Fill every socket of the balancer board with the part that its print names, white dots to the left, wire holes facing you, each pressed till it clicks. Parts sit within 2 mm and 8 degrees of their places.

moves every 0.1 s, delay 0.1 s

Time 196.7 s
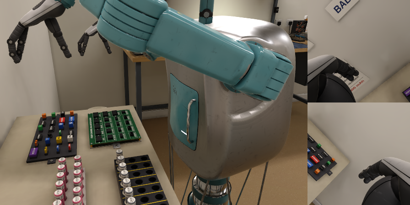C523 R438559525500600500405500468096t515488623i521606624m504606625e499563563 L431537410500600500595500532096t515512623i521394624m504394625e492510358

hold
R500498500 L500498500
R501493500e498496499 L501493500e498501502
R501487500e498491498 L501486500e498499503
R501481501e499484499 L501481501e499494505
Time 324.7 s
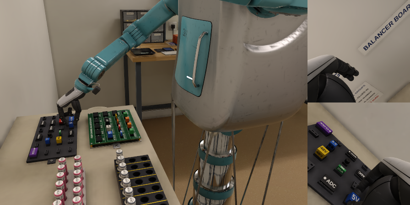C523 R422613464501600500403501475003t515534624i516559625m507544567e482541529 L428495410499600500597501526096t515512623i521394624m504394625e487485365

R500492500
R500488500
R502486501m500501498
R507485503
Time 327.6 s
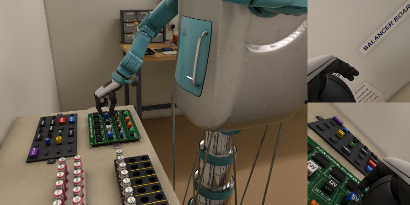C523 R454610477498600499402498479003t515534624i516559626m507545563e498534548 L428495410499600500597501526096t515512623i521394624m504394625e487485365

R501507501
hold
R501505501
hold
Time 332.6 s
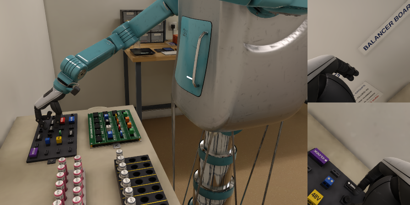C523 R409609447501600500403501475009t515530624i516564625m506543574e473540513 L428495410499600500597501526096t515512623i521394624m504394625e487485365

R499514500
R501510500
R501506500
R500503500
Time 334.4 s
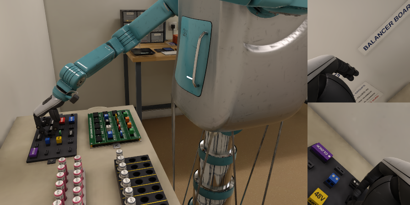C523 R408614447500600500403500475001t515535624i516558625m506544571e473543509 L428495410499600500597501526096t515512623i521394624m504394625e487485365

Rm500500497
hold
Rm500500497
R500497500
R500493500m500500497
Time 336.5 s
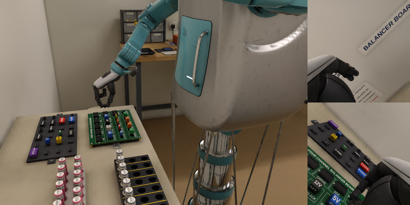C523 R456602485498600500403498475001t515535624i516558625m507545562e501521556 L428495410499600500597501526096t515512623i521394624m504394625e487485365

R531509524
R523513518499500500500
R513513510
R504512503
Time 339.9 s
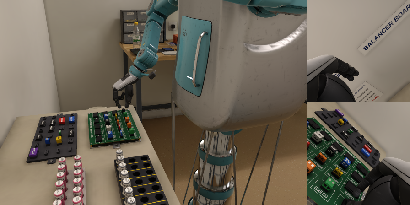C523 R469609494498600500403498475003t515534625i516560626m507543573e506518559 L428495410499600500597501526096t515512623i521394624m504394625e487485365

R499500501501500498500t500505500i501494500
R499501500t500505500i501494500
R500502500t500503499
R501504500t501508497i502491497m500500499
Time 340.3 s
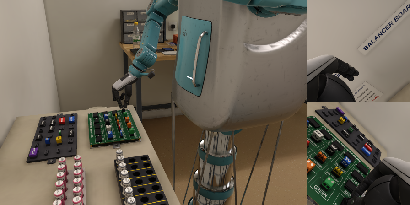C523 R468609494500600500403500475000t515540625i517553626m507543574e506518559 L428495410499600500597501526096t515512623i521394624m504394625e487485365

R501506500t501508497i501491497m500500497
R502508501t500505499i500495499
R502510502t501507498i501493498m500500497
R503512502t501512496i502488495m500500497
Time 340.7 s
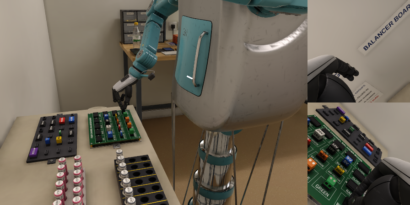C523 R469610494499600500403499475000t515541624i517551626m507544572e506519558 L428495410499600500597501526096t515512623i521394624m504394625e487485365

R503514503t502515495i503485494m500500497
Rt502516494i503483493m500500497
R503513502m500500497
R501506500m500500497
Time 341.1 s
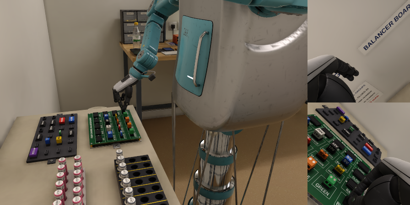C523 R469610495498600500403498475000t516542624i520551626m507544568e506519558 L428495410499600500597501526096t515512623i521394624m504394625e487485365

R499499501
R499498501500500499500m500500497
hold
Rm500501498
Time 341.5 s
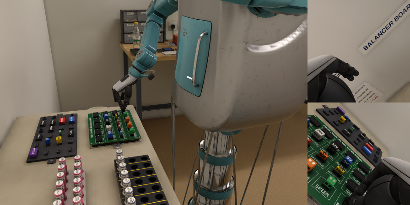C523 R469610494500600500403500475000t514542624i517551626m507544565e506519559 L427495410499600500597500526096t515512623i521394624m504394625e487485365

hold
Rm500501499
hold
R500497500t503513495i503486494m500500501
R500494500t502501498i501498498m500499505
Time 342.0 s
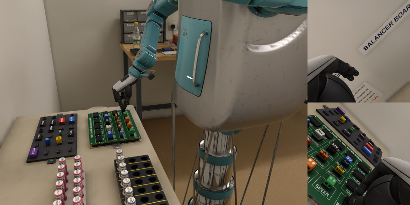C523 R469610494500600500403500475000t514542624i517551626m507545563e506519559 L428495410499600500597501526096t515512623i521394624m504394625e487485365

R494490494t501489500i498512500m500499509
R485487483t500484500i496516500m500501508
R476488471m500500506
R469492462
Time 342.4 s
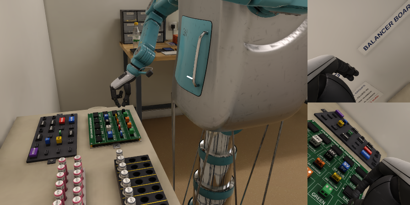C523 R466606491500600500403500475002t515535624i516559625m507544571e504519558 L428495410499600500597501526096t515512623i521394624m504394625e487485365

R466495459t500497500e474530474
R465496458m499500501e472528470
R466498459e473526467
R467499459
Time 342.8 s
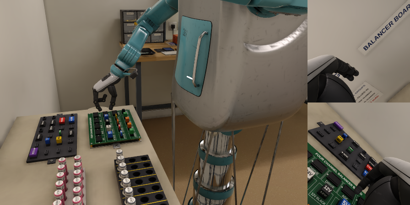C523 R451603474500600500403500475014t515526624i515567626m507544574e494531547 L428495410499600500597501526096t515512623i521394624m504394625e487485365

R466500459t500501500
R466500459
R466501459
R465502458e477509455
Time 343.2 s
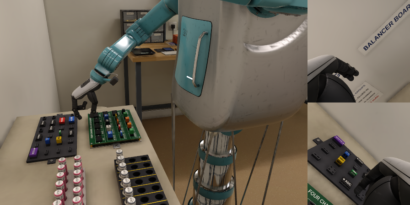C523 R437603456501600500403501475014t515527624i515567626m506544574e484541531 L428495410499600500597501526096t515512623i521394624m504394625e487485365

R465502458e478505454
R466503459e481503453
R466505460
R466506460
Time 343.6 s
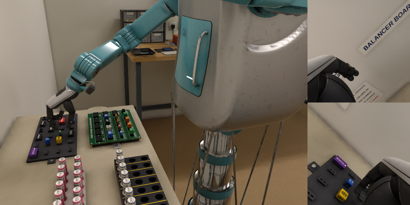C523 R422604438501600500403501475013t515527624i515567626m506544574e474543511 L428495410499600500597501526096t515512623i521394624m504394625e487485365

R469509463
R473513468
R481515478
R491515491
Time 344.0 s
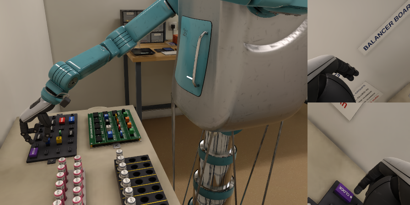C523 R408608422501600500403501475013t515527624i515567626m506544574e470543488 L428495410499600500597501526096t515512623i521394624m504394625e487485365

R498514499
R500512502
R500507501
hold
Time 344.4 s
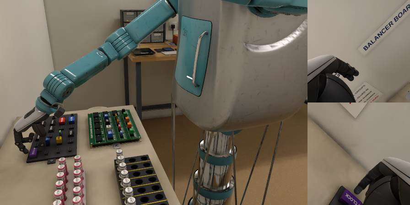C523 R406614420500600500403500475013t515527624i515567626m506544574e471543482 L428495410499600500597501526096t515512623i521394624m504394625e487485365

hold
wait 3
R501500499t500504500i500496500
hold
Ri500495500
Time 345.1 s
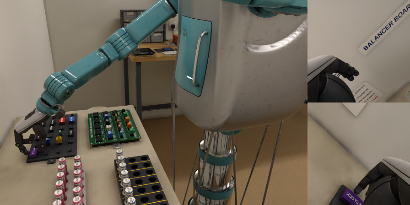C523 R406615420500600500403500475012t515528624i515567626m506544574e471544482 L428495410499600500597501526096t515512623i521394624m504394625e487485365

Rt500503500i500495500
Rt500499500i500499500
Rt501504499i501495498m500500499
Rt501509497i501490496m500500497
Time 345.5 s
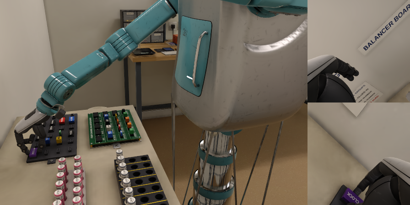C523 R406615419500600500403500475008t515530624i515563626m506544574e472544482 L428495410499600500597501526096t515512623i521394624m504394625e487485365

Rt501513497i502487496
R500497500i502489497m500500497
R500493500t501512497m500500497
R500487500m500500497
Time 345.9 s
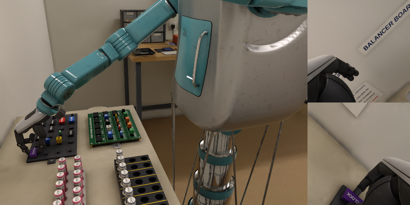C523 R406614419500600500403500475006t515531624i516561625m506544571e471544482 L428495410499600500597501526096t515512623i521394624m504394625e487485365

R501483502500498500500i501488496m500500497
R506483510500488499500m500500497e493493528
R512485520500476499500e493490545
R517489529500465500500m500500497e495487555
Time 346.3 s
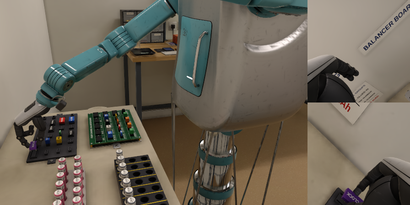C523 R407608421500600500405500468006t515531624i516561625m506544568e469542489 L428495410499600500597501526096t515512623i521394624m504394625e487485365

R520492533500458500500
R521495532500458499500m500500497
R519496530500461499500
R518497529500463499500
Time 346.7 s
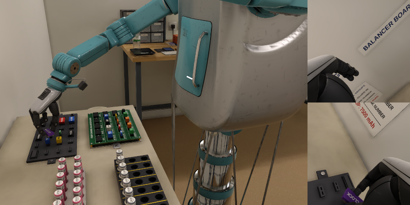C523 R415604434500600501437501422006t515531624i515561625m506545565e468535510 L428495410499600500597501525096t515512623i521394624m504394625e487485365

R517498529499463499500
R518497529499462499500
R520498531499460499500
R521499533500457499500e500497503
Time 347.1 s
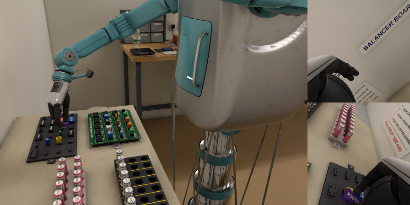C523 R423603446500600501487501401006t515531624i515561625m506545564e470531519 L428495410499600500597501526096t515512623i521394624m504394625e487485365

R521499534500456499500e497496499
R521499534499456499500e496496497
R522501534500455499500
R522501535500455499500
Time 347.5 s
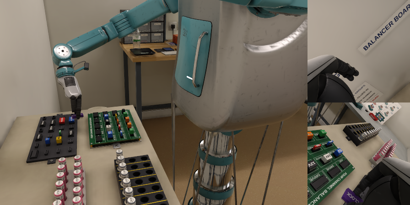C523 R432602461500600500549500413006t515531624i515561625m506545564e469530520 L428495410499600500597501526096t515512623i521394624m504394625e487485365

R522502535500454499500
R522503536500454499500
R523504535501454499500e498491504
R522506534501456500500e499490507
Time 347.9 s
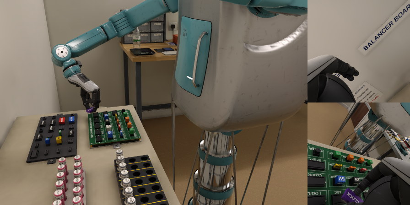C523 R442603476501600499593499463006t515531624i515561625m506545564e469529520 L428495410499600500597501526096t515512623i521394624m504394625e487485365

R519509531500462499500
R515512524500470499500
R508513513501483499500
R502511504501494500500
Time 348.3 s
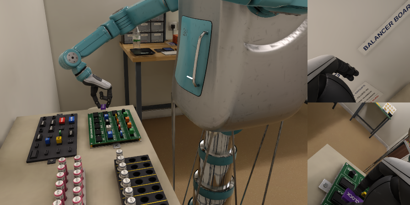C523 R450606488501600500598499518006t515531624i515561625m506545564e470527524 L428495410499600500597501526096t515512623i521394624m504394625e487485365

R500509500
R500507500
hold
hold
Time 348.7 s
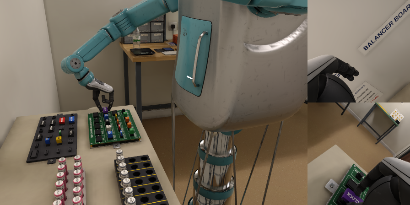C523 R451610489501600501597499523006t515531624i515561625m506545564e470529522 L428495410499600500597501526096t515512623i521394624m504394625e487485365

hold
R500500499500499501500
R500501499500498503500
R500502500
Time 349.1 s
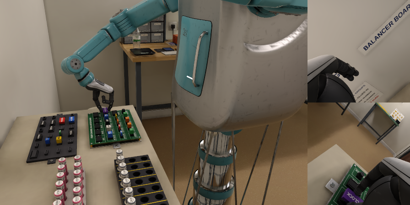C523 R451611489501600501597499524006t515531624i515561625m506545564e470529522 L428495410499600500597501526096t515512623i521394624m504394625e487485365

R500503501
R500503501
R500504500
hold
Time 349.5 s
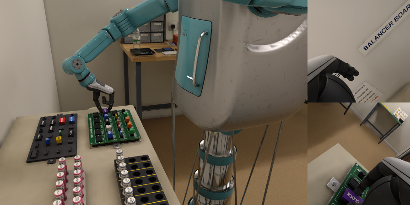C523 R450611489499600501597501525006t515531624i515561625m506545564e470529523 L428495410499600500597501526096t515512623i521394624m504394625e487485365

hold
hold
Rt502522492i503480492
R500502500500500501500t504535483i506468483m500500501
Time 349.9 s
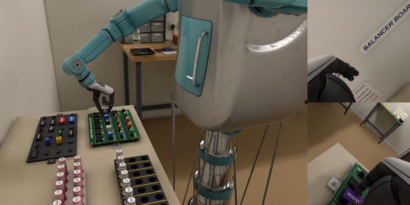C523 R450612489499600501597501525006t515532624i515561625m506545564e470529522 L428495410499600500597501526096t515512623i521394624m504394625e487485365

R500505500t505538480i508464480m501500500
R500507500t505539480i508463479
R500509501t505538480
R500510501m500501499
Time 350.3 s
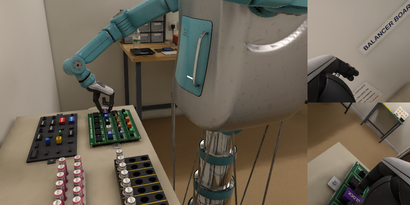C523 R450612489498600501597502525004t515533623i516561625m507544564e470529522 L428495410499600500597501526096t515512623i521394624m504394625e487485365

R501511501
R501511501
R501509501
hold
R501504501
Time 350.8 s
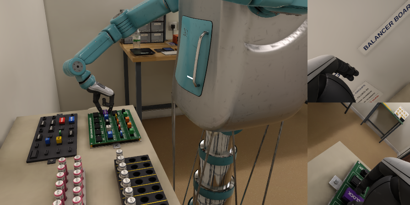C523 R450613489498600501597502525005t515533623i516561625m507545563e470530522 L428495410499600500597501526096t515512623i521394624m504394625e487485365

R501500500
R501500500
hold
hold
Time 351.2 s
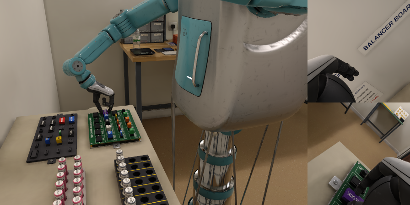C523 R450613489498600501597502525005t515533624i516561625m507545563e470530522 L427495410499600500597500526096t515512623i521394624m504394625e487485365

Rt503520493i504479492
R501500500t500501500i500500501
Rt500499500i500501500
Rt499499500i498502500
Rt499499499i499502499
Rt500499499i500503499
